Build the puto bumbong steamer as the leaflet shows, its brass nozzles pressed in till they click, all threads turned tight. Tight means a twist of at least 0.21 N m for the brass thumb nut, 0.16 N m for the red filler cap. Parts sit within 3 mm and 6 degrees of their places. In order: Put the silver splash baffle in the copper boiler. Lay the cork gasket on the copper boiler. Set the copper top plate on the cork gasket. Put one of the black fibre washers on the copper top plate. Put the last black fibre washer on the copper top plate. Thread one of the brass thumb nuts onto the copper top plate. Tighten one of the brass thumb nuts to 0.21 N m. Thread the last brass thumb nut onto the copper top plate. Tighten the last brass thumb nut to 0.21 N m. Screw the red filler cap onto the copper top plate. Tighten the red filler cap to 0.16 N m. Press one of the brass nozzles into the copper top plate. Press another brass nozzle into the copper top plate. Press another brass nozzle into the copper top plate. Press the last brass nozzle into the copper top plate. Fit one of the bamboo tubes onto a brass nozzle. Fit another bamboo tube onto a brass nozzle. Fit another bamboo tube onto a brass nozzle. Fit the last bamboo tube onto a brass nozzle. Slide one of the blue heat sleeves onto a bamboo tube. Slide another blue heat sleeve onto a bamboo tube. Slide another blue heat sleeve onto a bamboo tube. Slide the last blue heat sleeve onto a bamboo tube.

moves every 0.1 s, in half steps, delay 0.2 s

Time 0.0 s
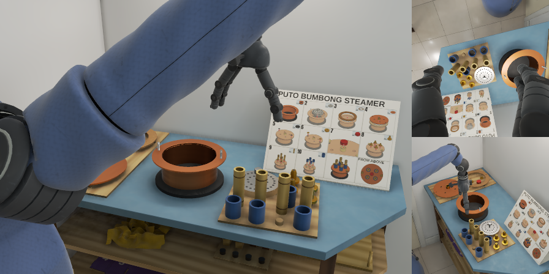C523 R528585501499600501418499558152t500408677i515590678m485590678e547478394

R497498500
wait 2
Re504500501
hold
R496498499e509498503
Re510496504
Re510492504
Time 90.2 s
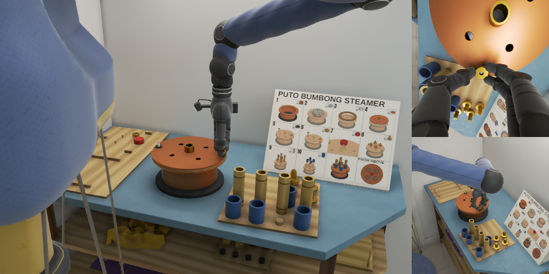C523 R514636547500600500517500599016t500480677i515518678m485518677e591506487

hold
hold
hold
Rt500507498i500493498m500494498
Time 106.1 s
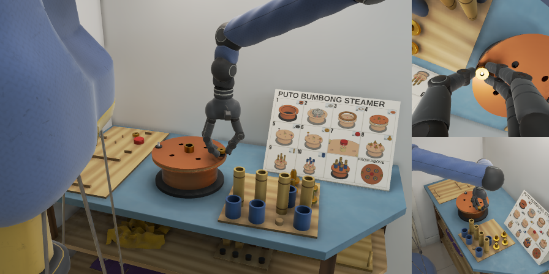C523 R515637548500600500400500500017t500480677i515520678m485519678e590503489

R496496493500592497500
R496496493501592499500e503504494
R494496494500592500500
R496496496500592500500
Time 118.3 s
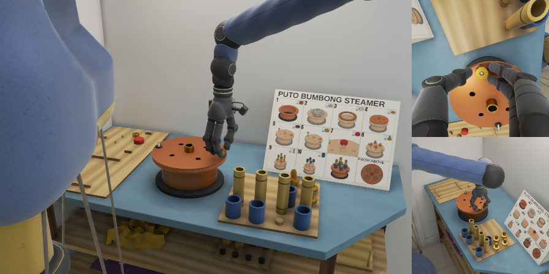C523 R515636548500600500441500419033t500472676i515527678m485527678e590501491

R496498499500404500500e499490504
R496498499500404500500
R496502499500406500500
R496506496500416500500e496498504
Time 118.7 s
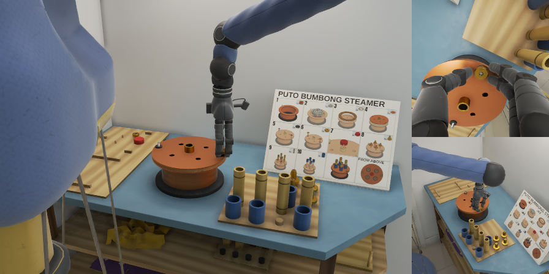C523 R514636548500600500519500402033t500472676i515527678m485527678e589499492

R497502497500452500500
R497498497500484500500
hold
hold
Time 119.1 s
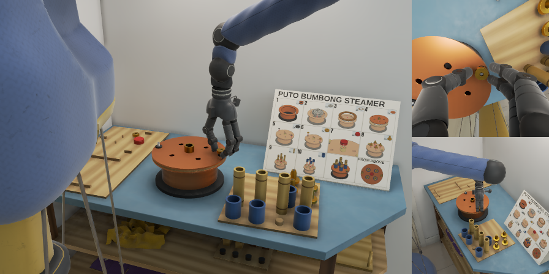C523 R514637549500600500569500428033t500472676i515527678m485527678e588497494

R497496497500502500500t500504501i500494500m500496501
R496494499500504500500
Rt500504500i500494499m500495500
R497496497500504500500t500506500i500494500m500494500
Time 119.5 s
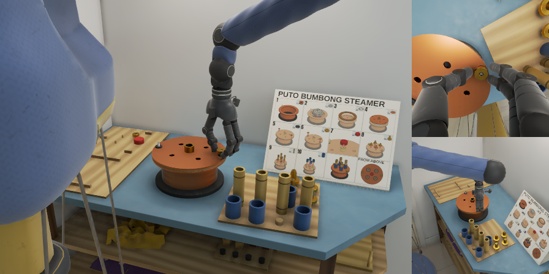C523 R514637548500600500570500428031t500472676i515526678m485526678e588498493

R499498499500504500500t500506500i500499500m500494500
R499498499500504500500t500501500m500494500
R497498497500508500500t500503499i500496499m500498499
R499498499501518499500t500508496i500492497m500494497
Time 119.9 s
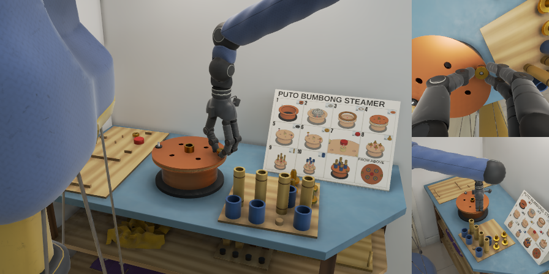C523 R513637548500600500568500427022t500477677i515522679m485521678e589498493

R499498499501548499500t500512496i500490497m500493497
R500498500500578500500t500511496e501506496
R500496500500590500500t500511496m500493497
R500496500501592499500t500512496i500490497m500491497
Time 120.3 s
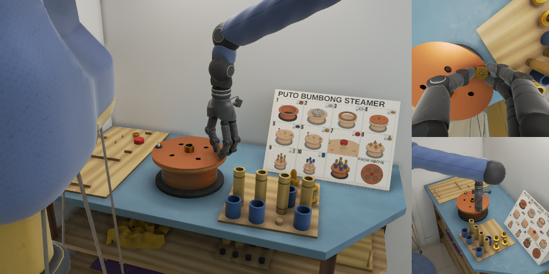C523 R513637548501600500552500415019t500478677i515521678m485519678e589499493

R501496499501592499500t500514495i500488496m500490496
R501496499501592499500e504506493
R501496499501594499500
R500496497500592500500
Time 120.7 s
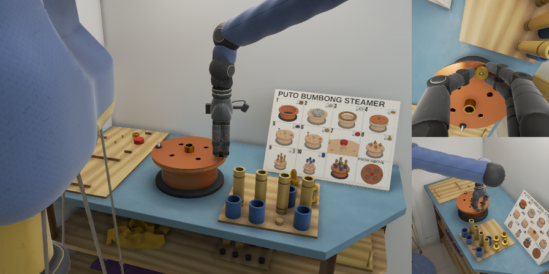C523 R514637549501600500494500400019t500479677i515521678m485519678e589501492

R501496496500592500500e505506489
R501496496501594499500
R500496494501594499500
R500496494501592499500e503510491
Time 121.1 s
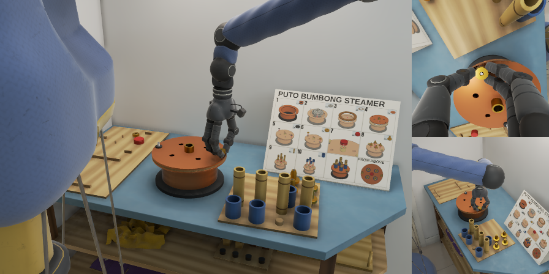C523 R514637548500600500425500434018t500479676i515520678m485519678e590502490

R500496494500592500500
R500496494500594500500
R498496493501592499500e501508493
R497496494500592497500
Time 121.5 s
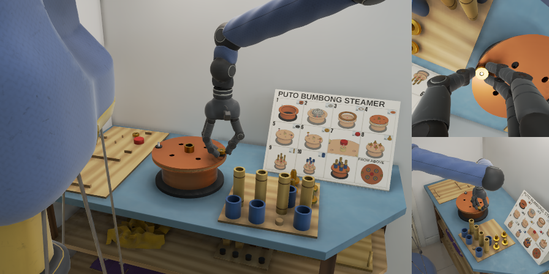C523 R515637548500600500400500500018t500479676i515520678m485519678e590504489

R497496494500594500500
R497496494501594499500e504504493
R497496494501592499500
R496496496500592500500
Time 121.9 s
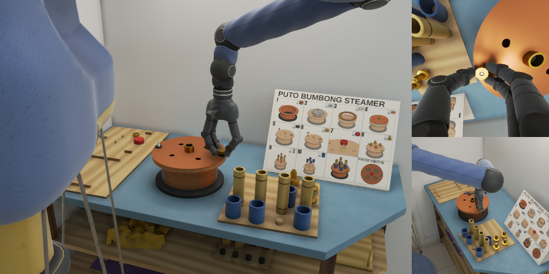C523 R515637548500600499419501559018t500479676i515520678m485519678e591506487

R496496496500592500500
R496496496501592499500e500504497
R494496497500592497500
R494496497500586500500
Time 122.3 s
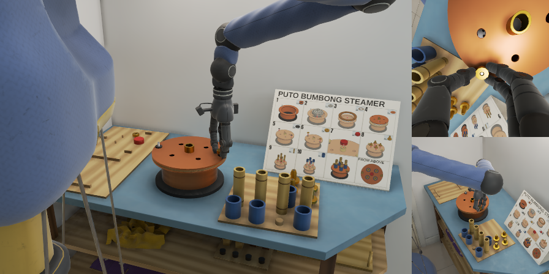C523 R514637547500600500477500597018t500480676i515521678m485520678e591508486

R496494496500554500500
hold
R497496497
hold
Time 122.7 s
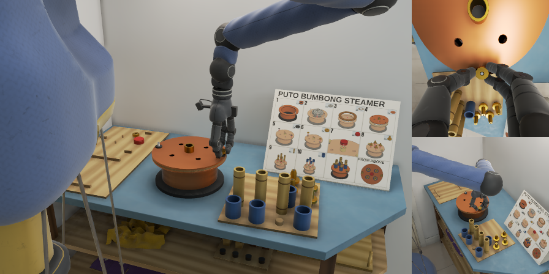C523 R514637547500600500540500591018t500480676i515521678m485520678e591509486

Rt500509496i500491497m500491497
R497496497500498500500t500503499i500497499m500497499
R497496497500496500500t500499500i500501500m500501500
R497494497500492500500t500498500i500502500m500502500
R497492497500482500500t500497500i500503500m500503500
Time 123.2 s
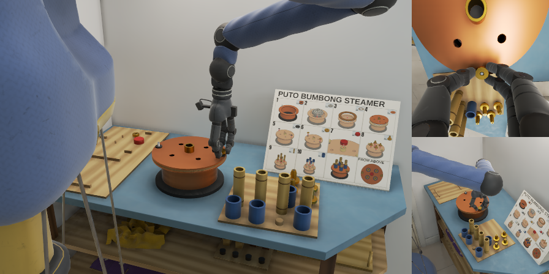C523 R514637547500600500543500590019t500479677i515521678m485520678e591509486

R497492497500452500500t500496500i500504500m500504500e500488503
R499494499500420500500t500494500i500505500m500506500
R500494500499408499500i500503500
R501496499499406499500m500502500
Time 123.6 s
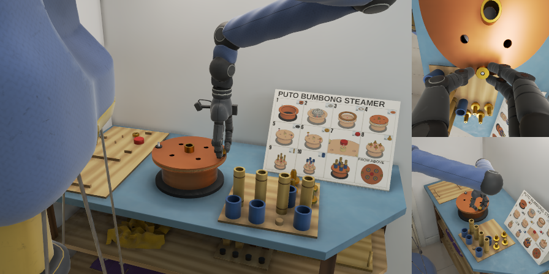C523 R514636547500600500516500599027t500475677i515526679m485524678e591508486

R501494499499406501500i500499499e501490499
R501494499499406501500
R500496500500406500500
R499498501500406500500e500492503
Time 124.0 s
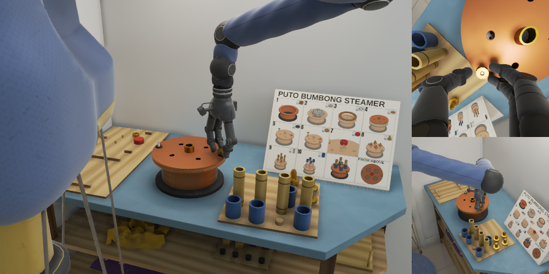C523 R514636547500600499447501585033t500471677i515527678m485528678e591506487

R499496501500408500500
R500496500500408500500
R500496500500406500500e499494501
R497496500499404499500
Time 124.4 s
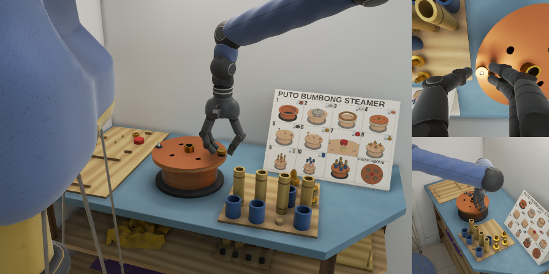C523 R515636547500600500407501538033t500471677i515527678m485528678e591505488

R497496500497404500500e499490507
R497498500499406501500
R496496502500408500500
R496498499500406500500e499490504
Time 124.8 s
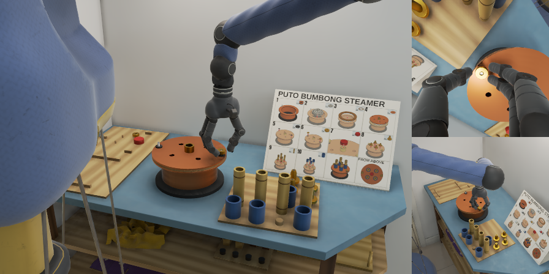C523 R515636548501600499406501466033t500471677i515527678m485528678e590503490

R496498499500406500500
R496502502500406500500
R496506499499408501500e497494506
R496502499499438501500
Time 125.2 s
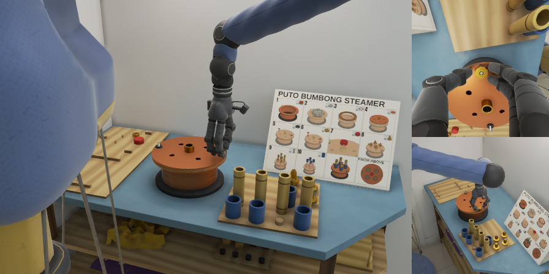C523 R514636548501600500452500412033t500471677i515527678m485528678e590501491

R497498500500476500500
hold
hold
R497496497501502499500t500503500i500498500m500497500
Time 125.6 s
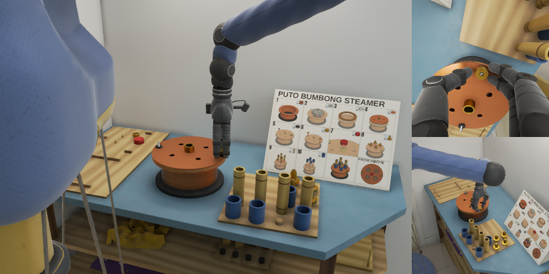C523 R514637549501600500496500400033t500471677i515527678m485528678e589500492

R497496497500504500500t500505500i500496500m500495500
R496498499500504500500t500505500i500496500m500495500
R496498499500504500500t500505500i500496500m500495500
R497498497500504500500t500505500i500496500m500495500
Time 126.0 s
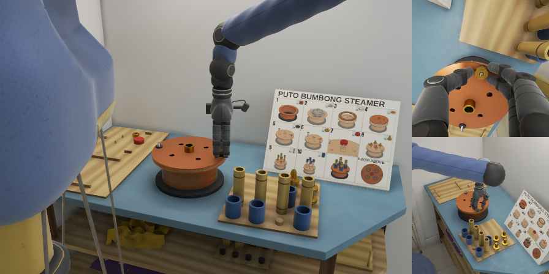C523 R514637549501600500494500400027t500475677i515524678m485524678e589500492

R499496499500506500500t500505500i500496500m500495500
R499496499500508500500t500499500i500496500m500499500
R498498496501516499500t500506498i500497499m500495498
R500498497501546499500t500517493i500488496m500486495
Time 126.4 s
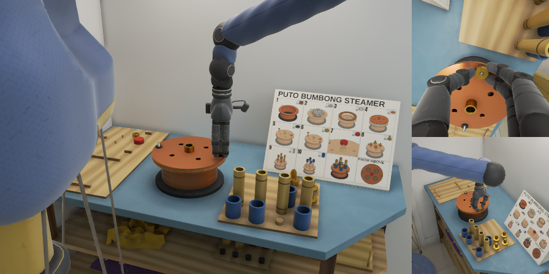C523 R514637549500600500490500400020t500479677i515521678m485521679e589500492

R500498497500576500500t500528487i500481492m500479491
R500496497500590500500t500530485i500479491m500477490e505510489
R500496494501590499500t500530485i500479491m500477490
R500496494501590499500e503508491
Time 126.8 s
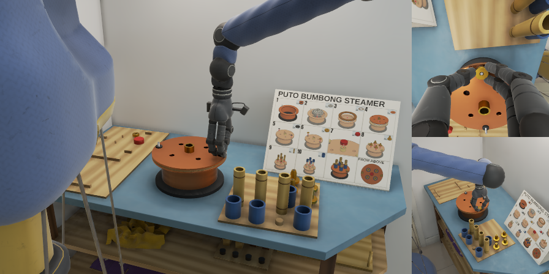C523 R514637549500600500451500413015t500480676i515518677m485518678e589502491

R498496496501584499500
R498496496500554500500
R498496496500520500500
hold
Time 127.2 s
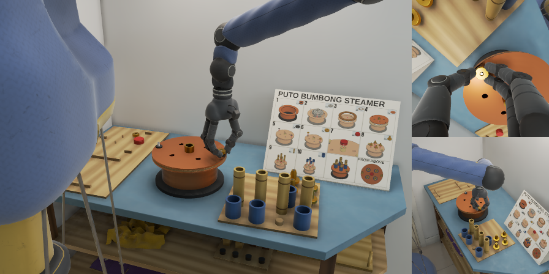C523 R515637548501600500411501454015t500481676i515518677m485518678e590503490

hold
R498496496500540500500e501502496
R497496494501580499500
R497496494501594499500
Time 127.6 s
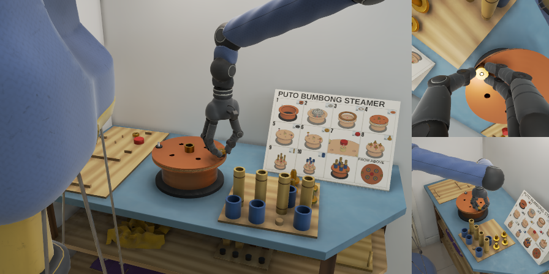C523 R515637548500600500406500465015t500481676i515518677m485519678e590504489

R497496494500596500500e503504494
R496496496500572500500
R497496500501536499500i500484493m500472488
hold
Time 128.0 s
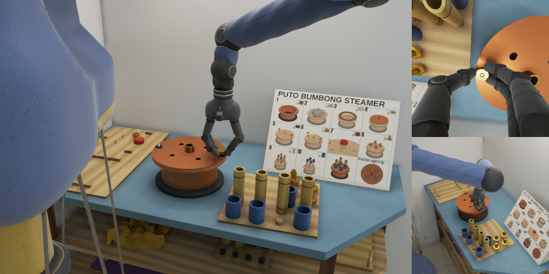C523 R515637547500600499405500530014t500481676i515514676m485522678e590505488

Ri500488495m500470488
hold
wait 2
R500496506500500500500t500515494i500494498m500484495
R500496506500496500500t500501500i500499500m500499500
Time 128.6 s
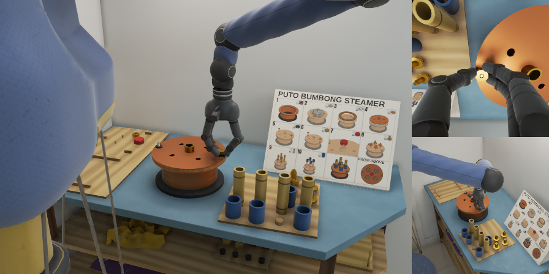C523 R514637547500600500408500538014t500482676i515512676m485523678e591505488

R500494506500492500500t500499500i500501500m500501500
R500494506501486499500t500498500i500502500m500502500
R500492506501468499500t500497499i500503499m500503500
R499492507500450500500t500493500i500509500m500506500
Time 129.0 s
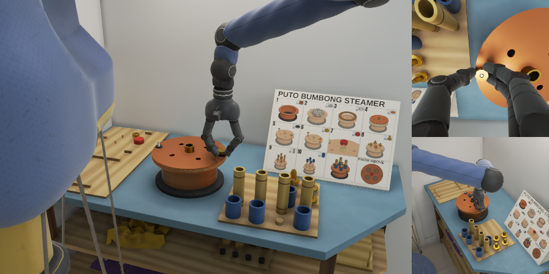C523 R514637547500600499406500535017t500480677i515514677m485524679e591505488

R499494507500442500500t500493500i500512500m500504500
R499498504500442500500t500494500i500512500m500500499
R499500499500464500500t500498500i500509501e497496503
Ri500502501
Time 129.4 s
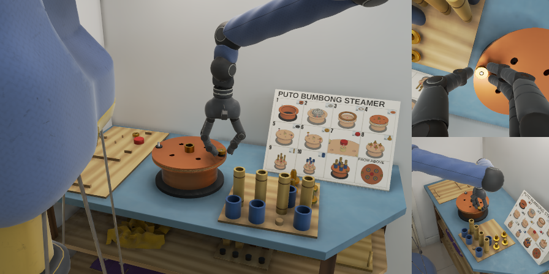C523 R515637548500600500400500498032t500472676i515524677m485529679e590505488

Ri500498501
hold
hold
hold
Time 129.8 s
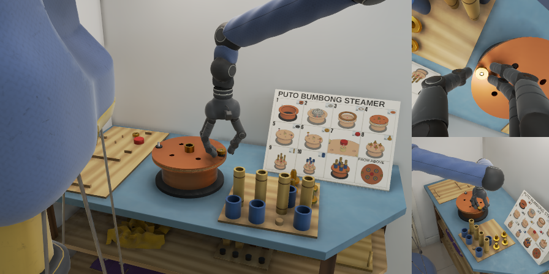C523 R515637548500600500401500487034t500471676i515528678m485527678e590504489

hold
Ri500499500
Rt500504500i500495500m500496500
R497498500500502500500
